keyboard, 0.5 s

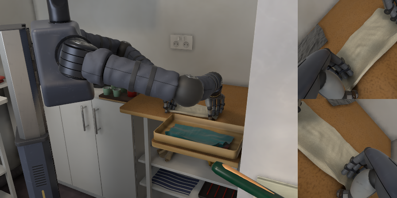R 261 546 1147, 2 100 1, 31 -2 95, 30, tips 13 11 124, 21 56 125, 4 56 125, -13 58 122, -28 60 109. L 90 545 1230, 3 100 -1, -67 1 -74, 31, tips 13 -11 124, 21 -57 125, 4 -57 125, -12 -58 122, -27 -59 110. Base. Camera 1421, -1 37 93, 100 3 0

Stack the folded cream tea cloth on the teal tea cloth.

L> x27 thumb 4 -31 -1
